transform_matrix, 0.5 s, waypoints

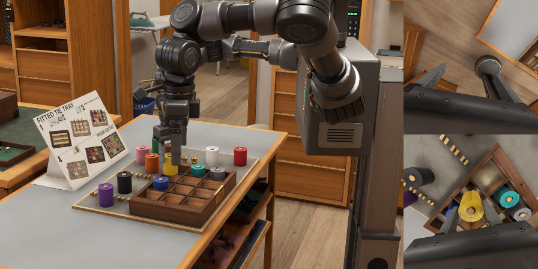R 555 -228 144, 1 0 -100, -77 -63 -1, 54. L 449 472 445, 0 0 -100, 0 -100 0, 110. Base. Camera 328 1629 894, 6 -94 -34, -100 -6 0
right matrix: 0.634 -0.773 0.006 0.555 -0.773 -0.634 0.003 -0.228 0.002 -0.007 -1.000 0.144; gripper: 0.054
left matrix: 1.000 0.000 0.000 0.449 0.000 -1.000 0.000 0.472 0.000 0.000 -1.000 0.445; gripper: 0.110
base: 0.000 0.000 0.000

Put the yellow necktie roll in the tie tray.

right matrix: 0.635 -0.772 0.006 0.555 -0.772 -0.635 0.002 -0.226 0.002 -0.006 -1.000 0.116; gripper: 0.044
left matrix: 1.000 0.000 0.000 0.449 0.000 -1.000 0.000 0.473 0.000 0.000 -1.000 0.444
